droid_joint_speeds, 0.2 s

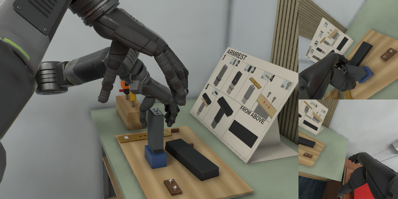R joints 116 22 -65 91 -112 105 -118, 556 -63 1060, 0 0 -100, 100 0 0, 96, tips 15 -12 123, 21 106 124, 4 106 125, -13 107 122, -28 104 102. L joints 82 43 -56 95 41 -96 40, 620 294 854, -6 23 -97, -99 -14 3, 56, tips 15 -11 125, 21 -82 126, 4 -82 126, -13 -83 122, -28 -85 110. Torso joints 155. Camera 527 -570 1236, 8 94 -34, 100 -8 0

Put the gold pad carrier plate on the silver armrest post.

[0.00, 0.00, 0.00, 0.00, 0.00, 0.00, 0.00, 0.00, 0.000, 0.000, 0.000, 0.000, 0.000, 0.000, 0.000, 0.000, 0.000, 0.000, 0.000, 0.000, 0.000, 0.000, 0.000, 0.03, -0.01, 0.01, 0.00, 0.01, -0.03, -0.01, 0.41, 0.000, 0.000, 0.000, 0.000, 0.000, 0.000, 0.000, 0.000, 0.000, 0.000, 0.000, 0.000, 0.000, 0.000, 0.000, 0.000]
